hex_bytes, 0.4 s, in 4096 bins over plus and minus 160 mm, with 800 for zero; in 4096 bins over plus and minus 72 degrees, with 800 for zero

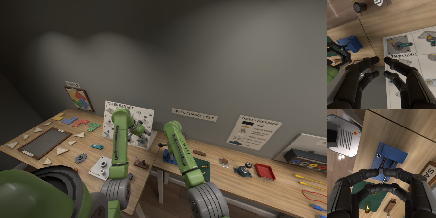R 68 667 402, 8 100 1, -7 0 100, 7, tips 18 -12 130, 18 11 130, -18 6 129, -18 -6 129. L -118 561 476, 33 90 29, -80 10 59, 10, tips 18 13 147, 18 -13 147, -18 -13 146, -18 13 147. Base. Camera 718, 0 59 81, 100 0 0

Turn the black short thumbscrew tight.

83177B7FD8537FEBEBFFF800800800800800800800800800800800800800800800800800800EA8800800800800800800800800800800800800800800800
